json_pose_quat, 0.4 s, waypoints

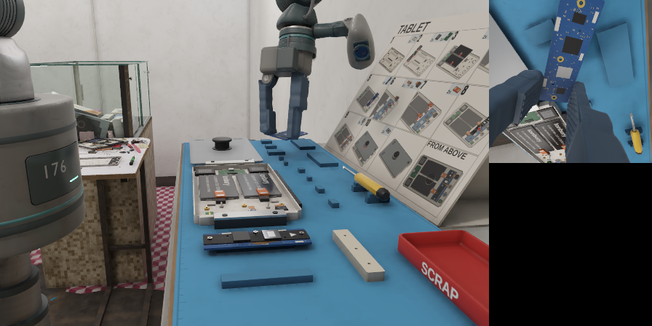R 599 45 73, -2 -28 -96, 96 -29 7, 30. Base. Camera 675 -641 203, -21 94 -26, 98 22 0
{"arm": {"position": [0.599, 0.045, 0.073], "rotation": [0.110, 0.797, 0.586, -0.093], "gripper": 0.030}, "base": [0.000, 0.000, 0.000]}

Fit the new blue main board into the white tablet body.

{"arm": {"position": [0.615, -0.023, 0.093], "rotation": [0.131, 0.667, 0.731, -0.058], "gripper": 0.024}}
